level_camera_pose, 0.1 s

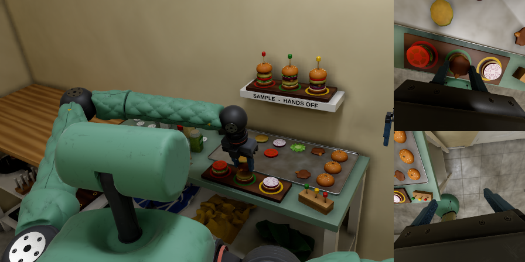R 503 581 825, 0 100 0, 89 0 -45, 110. L 71 744 1032, 12 98 17, 82 0 -57, 46. Camera 817, -6 49 87, 99 12 0
R626645456500600500589500455110 L518686508512598517582500443046

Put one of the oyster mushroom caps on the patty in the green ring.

L517687508512598517582500443043
